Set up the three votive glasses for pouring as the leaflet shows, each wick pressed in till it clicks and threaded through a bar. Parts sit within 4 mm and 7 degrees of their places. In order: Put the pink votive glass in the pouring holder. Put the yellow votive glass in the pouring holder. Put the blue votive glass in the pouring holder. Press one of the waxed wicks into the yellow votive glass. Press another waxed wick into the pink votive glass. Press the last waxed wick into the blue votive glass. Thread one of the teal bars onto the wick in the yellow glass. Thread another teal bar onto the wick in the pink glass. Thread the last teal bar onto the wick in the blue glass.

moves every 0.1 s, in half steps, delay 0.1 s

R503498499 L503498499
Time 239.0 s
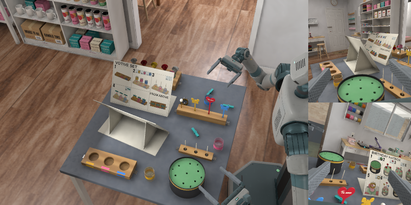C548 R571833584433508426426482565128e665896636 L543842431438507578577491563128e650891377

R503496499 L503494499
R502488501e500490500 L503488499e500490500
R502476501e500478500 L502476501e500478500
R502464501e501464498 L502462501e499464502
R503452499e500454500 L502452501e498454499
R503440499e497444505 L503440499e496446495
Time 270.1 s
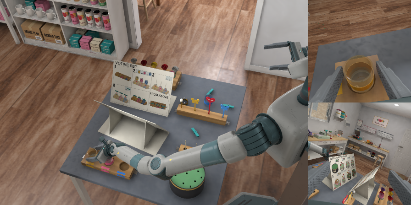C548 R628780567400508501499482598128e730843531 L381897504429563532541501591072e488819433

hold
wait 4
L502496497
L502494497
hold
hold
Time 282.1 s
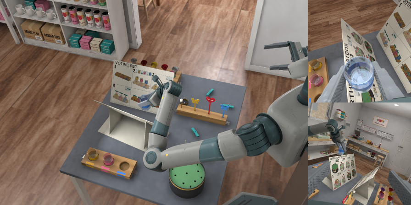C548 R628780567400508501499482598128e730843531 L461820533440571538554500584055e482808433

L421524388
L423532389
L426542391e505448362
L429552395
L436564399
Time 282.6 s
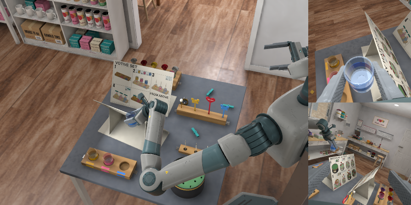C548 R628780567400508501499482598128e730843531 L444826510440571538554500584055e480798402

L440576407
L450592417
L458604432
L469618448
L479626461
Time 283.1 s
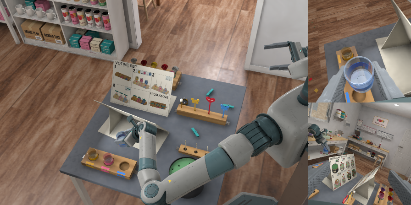C548 R628780567400508501499482598128e730843531 L431844491440571538554500584055e483787382

L489632477
L495634485e529588511
L499628494e532596517
L504620498
L504594500
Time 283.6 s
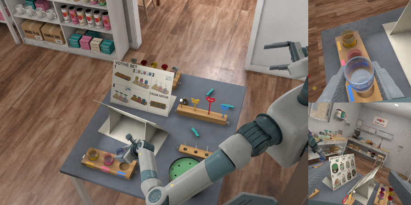C548 R628780567400508501499482598128e730843531 L427873486440571538554500584055e487800381

L504568500
L504536500
hold
hold
hold
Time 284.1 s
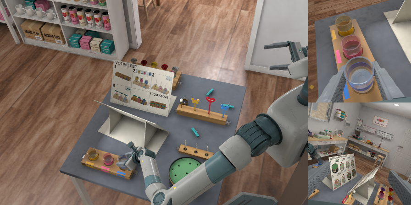C548 R628780567400508501499482598128e730843531 L428887486440571538553500585055e491810384

hold
hold
hold
L503496502
hold
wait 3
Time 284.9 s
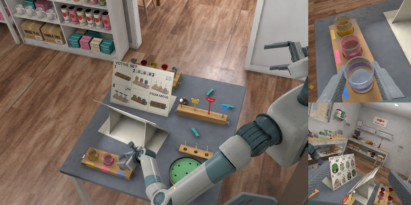C548 R628780567400508501499482598128e730843531 L428887487440571538553500585055e491810384

L503508499
L502522501
L502532501
L503534499
L501532498
L502530497
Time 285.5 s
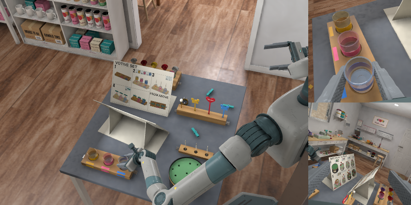C548 R628780567400508501499482598128e730843531 L428892487440571538554500584055e493813386

L503518499
hold
hold
hold
L501498498502500501517
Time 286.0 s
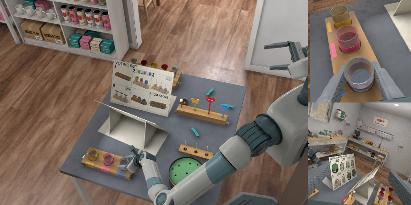C548 R628780567400508501499482598128e730843531 L428896487440571538553500585055e494816387

hold
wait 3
L503498499
hold
hold
L511482493
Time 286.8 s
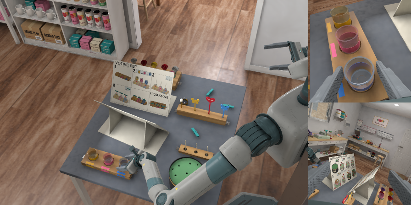C548 R628780567400508501499482598128e730843531 L428897487440570538553500585072e494816387

L520466487
L533444478500502500500
L546432475500504500500e488444455
L567428483500516500500e485430453
L586432497500530500500e483420452
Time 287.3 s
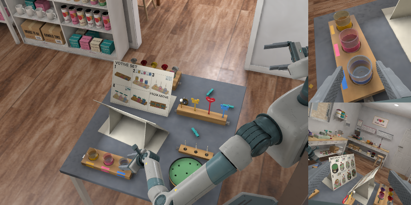C548 R628780567400508501499482598128e730843531 L434887483440570539555500584072e493810381

L604444510498542499500e482420461
L617456520498546499493e485430472
L625468526500548500500
L630474529500548500495
L632480530500548500500
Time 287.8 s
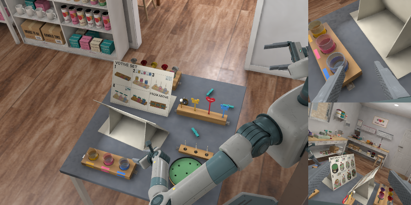C548 R628780567400508501499482598128e730843531 L459877487456570556579501561060e489793372

L633482528501548498495
L634486527501548498500
L636488523501550498495
L637490521500550500500
L638492517500548500495
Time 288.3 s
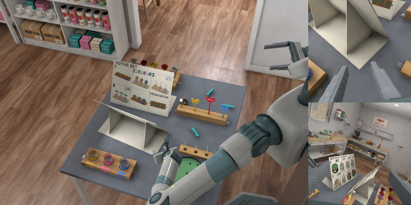C548 R628780567400508501499482598128e730843531 L485874492476570567594500533050e488789372

L640494514500548500500
L639494511501548498495
L640496506501548498500
L640496502501548498500e500522514
L640500497498548499500e500528519
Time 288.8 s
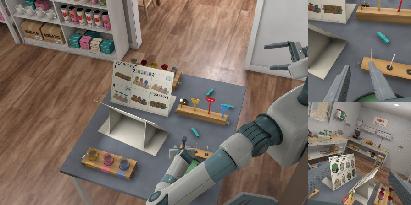C548 R628780567400508501499482598128e730843531 L514873495501570571600501498040e488791374

L640502495498548499500e500532523
L635508492500546500500e500536526
L623514491500544500500e501540529
L594522497500534500500e498534534
L562524503499524497500e494524536
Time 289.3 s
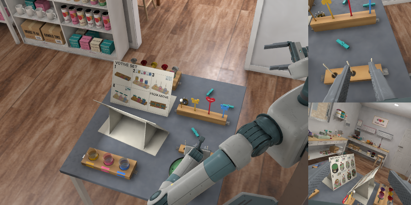C548 R628780567400508501499482598128e730843532 L544876495525571566593501464040e488800380

L533518504499514497500e492512528
hold
hold
hold
hold
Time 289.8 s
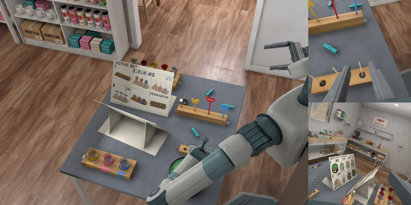C548 R628780567400508501499482598128e730843532 L548878495530570564591500458040e487802383

hold
hold
L499500497
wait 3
L507512507
L513526517499500502489e502528527
L516540527e501538540
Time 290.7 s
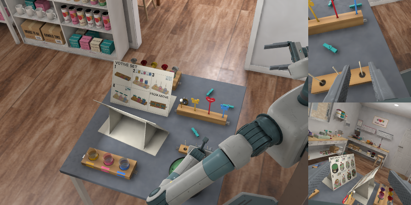C548 R628780567400508501499482598128e730843532 L548879495530570564591500458040e487802383

L516546531501500503491e500538545
L515544528
L514536523
L509524512
Le498506515
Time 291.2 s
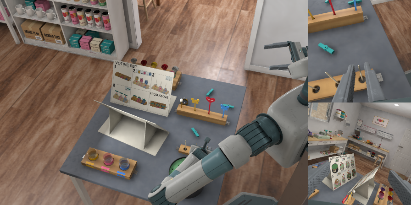C548 R628780567400508501499482598128e730843531 L551888501529571564591501458020e488810391

hold
L500498500500500500480
hold
L501498498
hold
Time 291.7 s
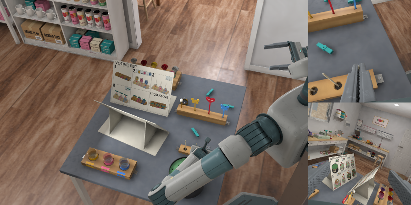C548 R628780567400508501499482598128e730843531 L552889502529571564591501458002e488811393

hold
hold
L501482498
L499466497
L490446494500494500500
L477438488500486500500
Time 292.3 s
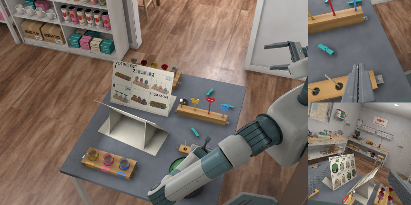C548 R628780567400508501499482598128e730843531 L552886502529571564591501458001e488809393

L442436480500474500500
L407442475500466500500
L380450477500460500500
L367458483500460500500
L363466490500460500500
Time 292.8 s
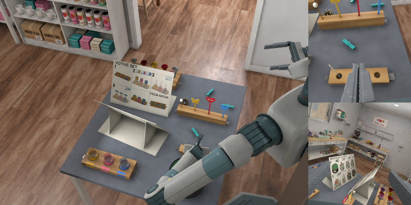C548 R628780567400508501499482598128e730843531 L535874498515571569598500478001e485797384

L359470495502460501500
L358474497502460501500
L359476500502460501500
L358476502502462501500
L359478504502462501500
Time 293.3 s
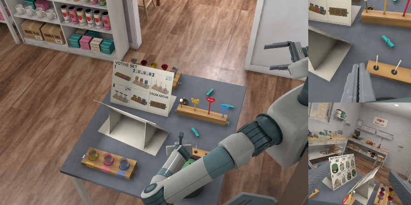C548 R628780567400508501499482598128e730843531 L504868498495571570600500507001e483784378

L358478506502464501500
L359480507500464500500
L359480507499464502500
L359480507499464502500
L361482508500466500500
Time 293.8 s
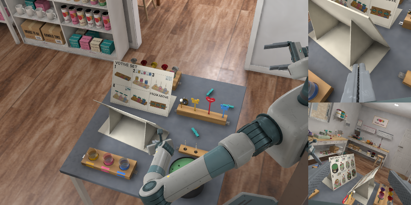C548 R628780567400508501499482598128e730843531 L474865499476571566594500534001e482778378

L361482508502468501500
L361484508502468501500
L361484508501468503500
L362484511499470502500
L362486511499470502500
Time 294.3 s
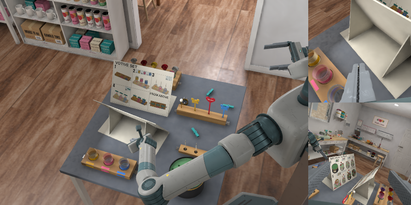C548 R628780567400508501499482598128e730843531 L443862501461571559584500555001e481781383

L363486509500470500500e492540547
L364488510500472500500e492544554
L364490507499472502500
L364492507501472503500
L364494507501474503500
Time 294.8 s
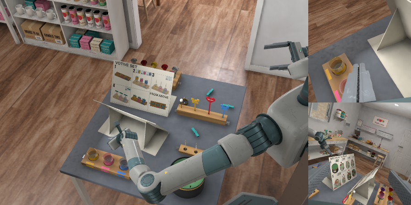C548 R628780567400508501499482598128e730843531 L413860504450571550571500571001e479788393

L365500506501474503500
L377514501499476502500
L394528496499478502500
L429538494499484502500
L462538493501488503500
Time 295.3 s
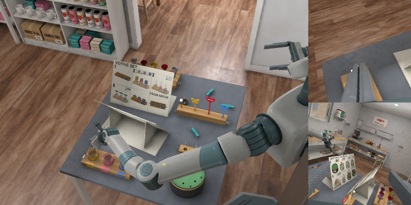C548 R628780567400509501499482598128e730843531 L385864504442571540556499583001e477797413

L487526494
hold
hold
hold
hold
L503498499
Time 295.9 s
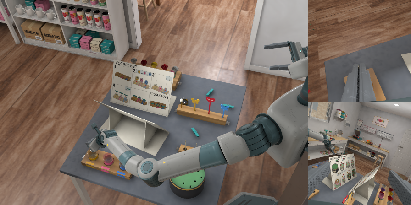C548 R628780567400508501499482598128e730843531 L383867504440570538554500584001e478799415

hold
hold
L503496499
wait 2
L503514499
L503534499
L503558499
L501570498
